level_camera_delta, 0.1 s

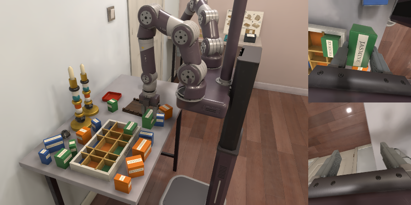R 211 575 1654, 0 100 0, -42 0 -91, 94. L -20 673 960, 0 100 0, 93 0 -36, 51. Base. Camera 813, 0 53 85, 100 -1 0

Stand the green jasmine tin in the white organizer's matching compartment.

R499499499500500500500 L459451459500499500490 B500500500
